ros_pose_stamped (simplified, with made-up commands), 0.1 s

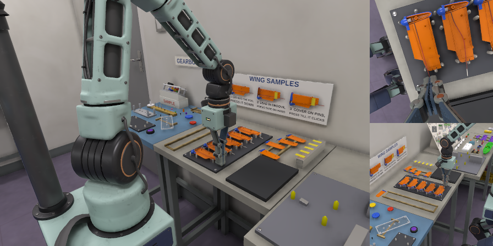R 377 6 25, 0 -1 -100, 100 -1 0, 0. Base. Camera -116 -423 423, 59 71 -38, 75 -66 -7
pose: {position: {x: 0.3768, y: 0.0056, z: 0.0248}, orientation: {x: 0.711, y: 0.703, z: -0.001, w: 0.003}}
gripper: {position: 0.0000}
base: {forward: 0.0000, left: 0.0000, turn_left: 0.000}

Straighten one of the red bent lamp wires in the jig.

pose: {position: {x: 0.3769, y: 0.0056, z: 0.0248}, orientation: {x: 0.711, y: 0.703, z: -0.001, w: 0.003}}
gripper: {position: 0.0300}
base: {forward: 0.0000, left: -0.0001, turn_left: 0.000}
